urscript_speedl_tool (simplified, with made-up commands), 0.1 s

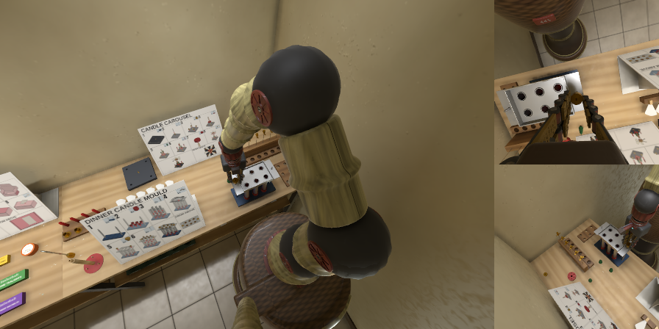R -52 809 397, 0 100 1, -97 0 -25, 25. Base. Camera 1853, 0 87 50, 100 0 0

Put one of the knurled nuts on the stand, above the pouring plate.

speedl(in_tool([0.003, -0.005, 0.002, 0.00, 0.00, 0.00]), a=5)
rq_move(223)
set_base([0.000, 0.000, 0.00])
